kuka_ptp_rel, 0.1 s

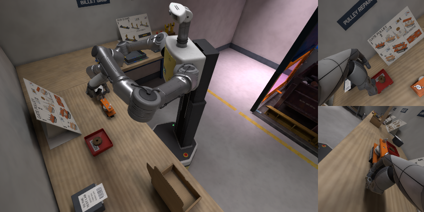R joints 51 49 -57 99 96 -64 -50, 596 -141 15, 0 0 -100, -14 99 0, 11, tips 17 38 133, 25 66 135, 7 64 134, -11 44 69. L joints 92 63 -66 114 -109 94 -95, 570 158 318, 0 0 -100, -96 -27 0, 22, tips 15 -24 122, 17 -78 124, 7 -47 80, -11 -44 71. Torso joints 757. Base. Camera 461 879 938, -22 -66 -72, -96 27 4

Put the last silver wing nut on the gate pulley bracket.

R: PTP_REL {A1 0.38, A2 0.39, A3 0.32, A4 0.59, A5 0.31, A6 -0.38, A7 0.54}
R: GRIP(0.0)
R: SET_index({index_x 0.6, index_y -0.9, index_z 0.6})
R: SET_ring({ring_x 0.0, ring_y 0.0, ring_z -1.2})
L: GRIP(22.5)
